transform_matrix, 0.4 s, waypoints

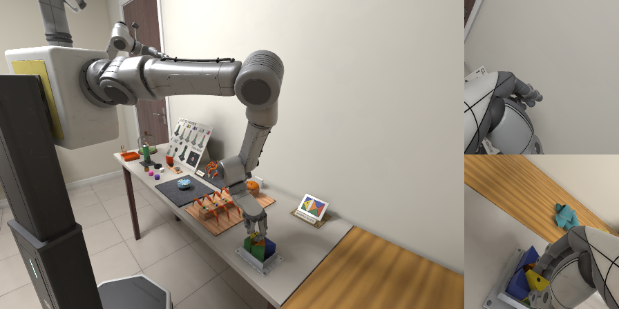R 239 -594 66, -2 -3 -100, -34 -94 3, 20, tips 16 32 134, 26 67 136, 7 68 135, -11 47 60. L 573 70 633, 46 -84 -29, -79 -53 31, 104, tips 9 10 133, 25 -112 135, 6 -113 135, -11 -113 131. Base. Camera -318 -827 570, 81 47 -35, 51 -86 2
right matrix: 0.942 -0.335 -0.018 0.239 -0.336 -0.942 -0.027 -0.594 -0.008 0.031 -0.999 0.066; gripper: 0.020; thumb: 0.016 0.032 0.134; index: 0.026 0.067 0.136; middle: 0.007 0.068 0.135; ring: -0.011 0.047 0.060
left matrix: 0.413 -0.789 0.455 0.573 -0.089 -0.533 -0.842 0.070 0.906 0.307 -0.290 0.633; gripper: 0.104; thumb: 0.009 0.010 0.133; index: 0.025 -0.112 0.135; middle: 0.006 -0.113 0.135; ring: -0.011 -0.113 0.131
base: 0.000 0.000 0.000

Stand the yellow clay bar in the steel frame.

right matrix: 0.943 -0.334 -0.017 0.240 -0.334 -0.942 -0.026 -0.593 -0.008 0.030 -1.000 0.059; gripper: 0.005; thumb: 0.013 0.042 0.131; index: 0.025 0.063 0.134; middle: 0.006 0.065 0.134; ring: -0.011 0.046 0.061
left matrix: 0.412 -0.789 0.456 0.573 -0.088 -0.532 -0.842 0.070 0.907 0.307 -0.288 0.633
